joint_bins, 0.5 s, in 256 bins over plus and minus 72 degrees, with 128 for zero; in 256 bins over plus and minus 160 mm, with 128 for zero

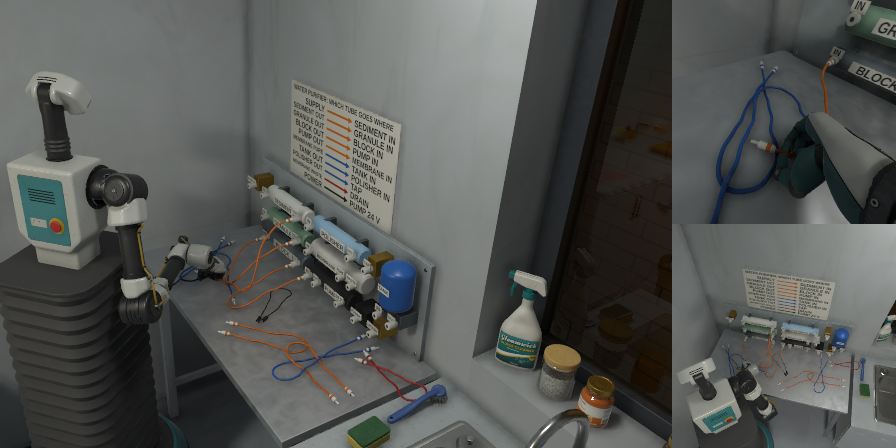R joints -22 13 121 14 -54 35, 360 -236 817, 15 40 -90, 94 -35 0, 0, tips 18 36 107, 19 54 109, 7 43 74, -10 40 66, -21 39 59. Torso joints 397. Base. Camera -1346 -1120 1970, 87 21 -44, 26 -97 5

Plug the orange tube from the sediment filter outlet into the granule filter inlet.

128 129 132 128 125 130 0 129 135 124 130 123 124 128 127 124 128 128 124 129 129 125 128 128 128 128
